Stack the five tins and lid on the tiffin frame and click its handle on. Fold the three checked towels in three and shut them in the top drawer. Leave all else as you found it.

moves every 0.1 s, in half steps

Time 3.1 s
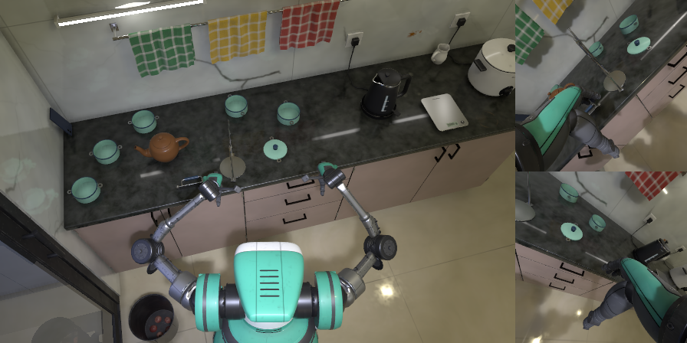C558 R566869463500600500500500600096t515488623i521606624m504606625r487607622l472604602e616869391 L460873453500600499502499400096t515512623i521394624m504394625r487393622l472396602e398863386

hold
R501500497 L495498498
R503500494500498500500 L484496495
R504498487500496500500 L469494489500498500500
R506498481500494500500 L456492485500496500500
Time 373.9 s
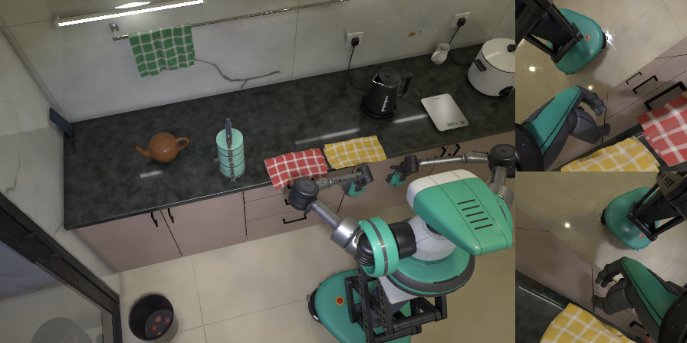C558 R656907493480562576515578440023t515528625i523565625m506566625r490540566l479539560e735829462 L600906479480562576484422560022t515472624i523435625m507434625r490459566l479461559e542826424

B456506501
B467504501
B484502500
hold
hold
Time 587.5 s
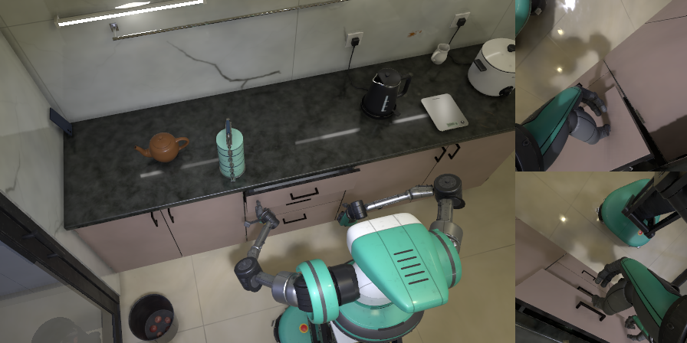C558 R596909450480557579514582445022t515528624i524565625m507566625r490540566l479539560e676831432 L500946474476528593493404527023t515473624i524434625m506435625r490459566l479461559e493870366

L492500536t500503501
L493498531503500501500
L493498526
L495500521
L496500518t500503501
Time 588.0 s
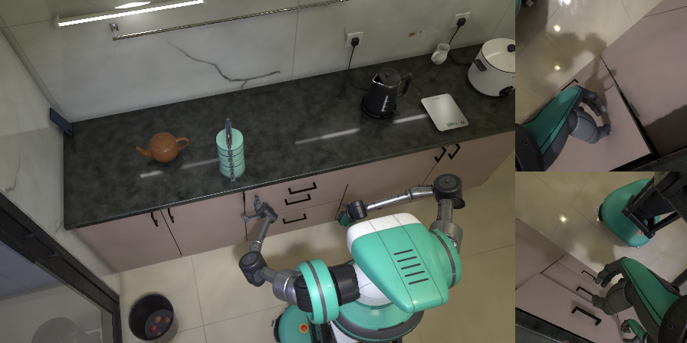C558 R596909450480557579514582445022t515528624i524565625m507566625r490540566l479539560e676831432 L499946481476526593493403525023t515473624i524434625m506435625r490459566l479461559e497870372

L498500514t500502501
hold
L499500503
hold
Lt499501500
hold
L500500504
L497500508
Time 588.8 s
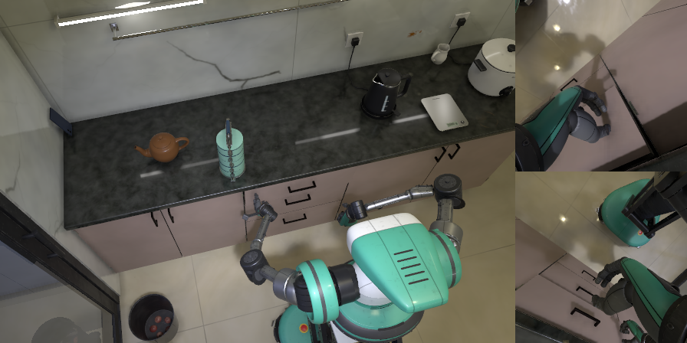C558 R596909450480557579514582445022t515528624i524565625m507566625r490540566l479539560e676831432 L498946483476526593493403525023t515473625i524434625m506435625r490459566l479461559e498870373

L498500510
L497500511t500501500
L497500511
L497500511t499500500
L498500510t500501500
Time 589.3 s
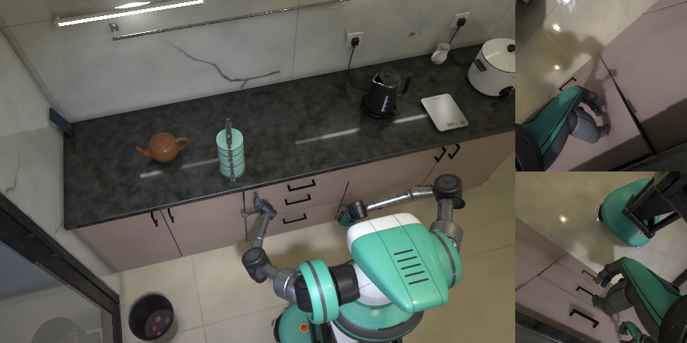C558 R596909450480557579514582445022t515528624i524565625m507566625r490540566l479539560e676831432 L497946485476526593493403525023t515472625i524434625m506435625r490459566l479461559e500870376

L498500510t501500500
L498502510
L497502511
L497500511
L497500511500500500500t499500500
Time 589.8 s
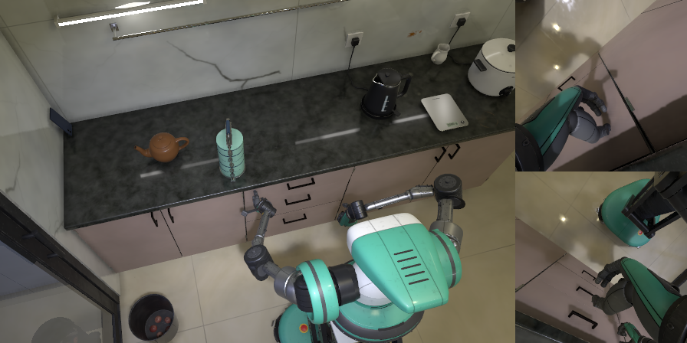C558 R596909450480557579514582445022t515528624i524565625m507566625r490540566l479539560e676831432 L497946488476526593493403525022t515472624i524434625m506435625r490459566l479461559e501869378

L498500510
L498500510
L497500511t500501500
L500500500
L502502499
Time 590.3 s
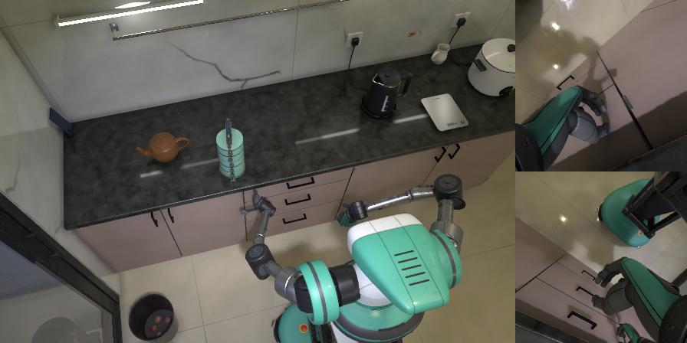C558 R596909449480557580514582445022t515528624i524565625m507566625r490540566l479539560e676831431 L497946488476525594494403524021t515471624i524434625m506435625r490459566l479461559e502869379

Lt500502501
hold
hold
hold
Rt500496500i500504500m500503500 L502500495t500505500i500497500m500496500
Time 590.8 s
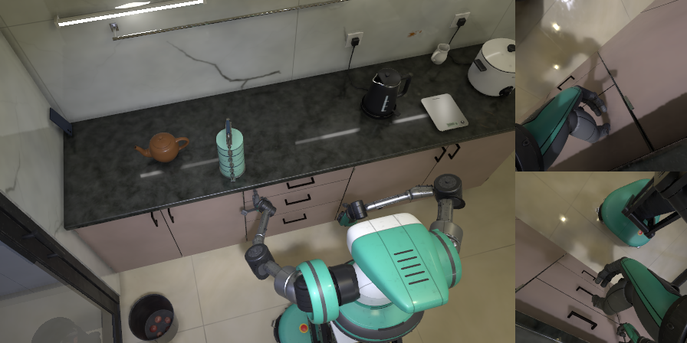C558 R596909450480557579514582445022t515528624i524565625m507566625r490540566l479539560e676831432 L497946488476526594493403525022t515471624i524434625m506435625r490459566l479461559e502869379

Rt500491500i500509500m500509500 L503498485t500512500i500492500m500491500
Rt500486500i500514500m500514500 L507498469t500516500i500487501m500486501
Rt500483500i500516500m500516500 L511496460497502499500t500516500i500484501m500484501
Rt500482500i500517500m500517500 L512494449t500516500i500483500m500483500
Rt500482500i500517500m500517500 L514492441497500499500t500516500i500483500m500483500
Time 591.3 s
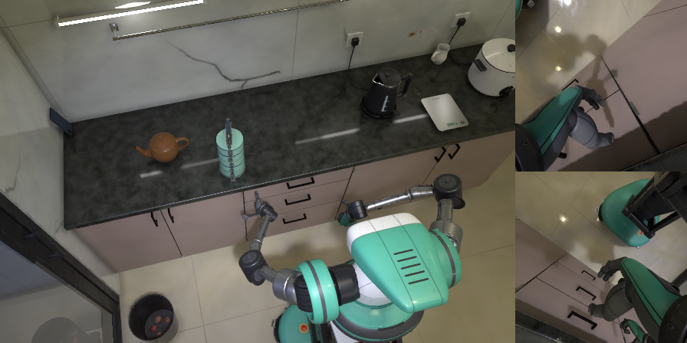C558 R596909450480557579514582445062t515508624i524585625m507585625r490540566l479539560e676831432 L499946480477527593493404526062t515492625i524415626m506415626r490459566l479461559e496869371

Rt500483500i500517500m500517500 L516488435497500499500t500517499i500483499m500483499
Rt500485499m500515500 L519484436497500499500t500515498i500485498m500485499
Ri500508499 L519478436496500500500
L518470439493500499500m500495500
L515462443493500499500
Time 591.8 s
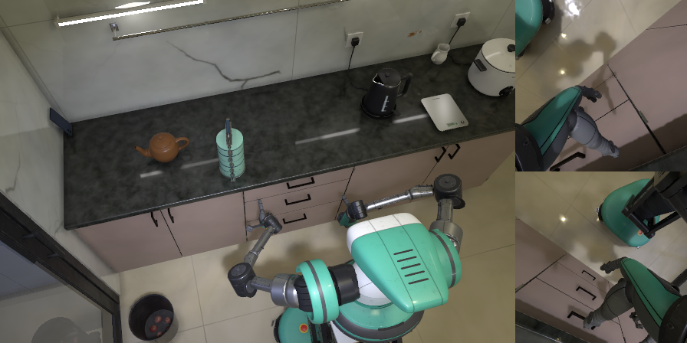C558 R596909450480557579514582445096t515488623i524604625m507606625r490540566l479539560e676831432 L504941463477531592492405530096t515512623i524394624m506394625r490459566l479461559e486867359

L514458445493500499500
L516454449492500497500
L517452451492500497500
L515450451492500497500
L514450450492500497500
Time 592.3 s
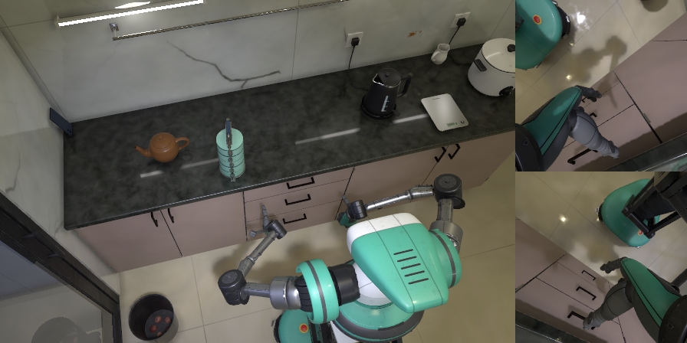C558 R596909450480557579514582445096t515488623i524604625m507606625r490540566l479539560e676831432 L508929448478539590491408537096t515512623i524394624m506393625r490459566l479461559e479859350

L514450450493500499500
L515452451493500499500
L514456457492500497500
L512460462
L509468470495498498500
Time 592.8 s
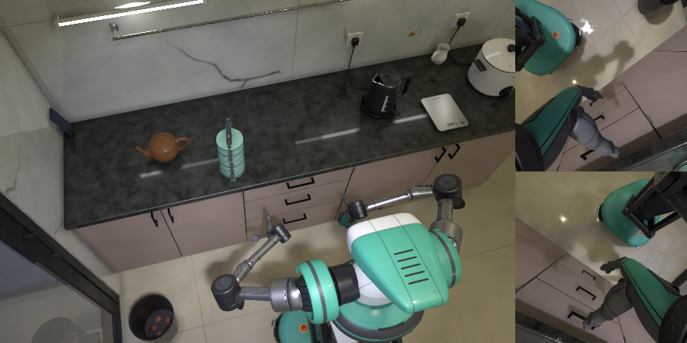C558 R596909450480557579514582445096t515488623i524604625m507606625r490540566l479539560e676831432 L512917436479545587489410543096t515512623i524394624m506393625r490459566l479461559e474851343

L508476476
L505482484497500499500
L503488489
hold
hold
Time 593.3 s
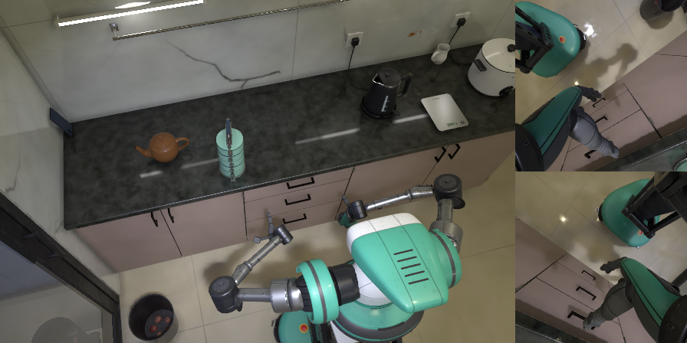C558 R596909450480557579514582445096t515488623i524604625m507606625r490540566l479539560e676831432 L514913431479547586488412545096t515512623i524394624m506393625r490459566l479461559e473848341

hold
hold
hold
hold
hold
